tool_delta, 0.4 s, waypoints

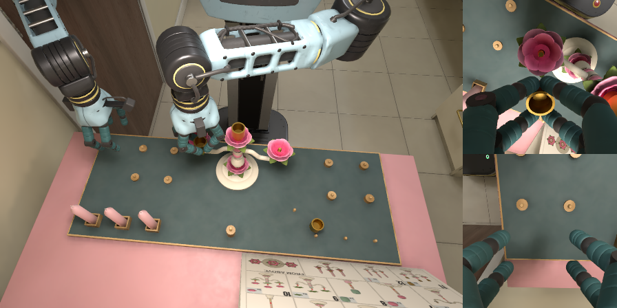R -289 555 365, 0 100 0, -5 0 -100, 58, tips 19 -37 131, 19 37 131, -19 37 131, -19 -37 131. L -69 496 303, 0 100 0, 94 0 34, 0, tips 19 7 131, 19 -8 130, -19 -8 130, -19 9 130. Base. Camera 696, -1 87 48, 100 1 0

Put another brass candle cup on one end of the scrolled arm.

R500500500500500500501t500499500i500500500m500500500r500499500 L506500501500500500500t500500499i500499500m500500499r500501500 B500500500
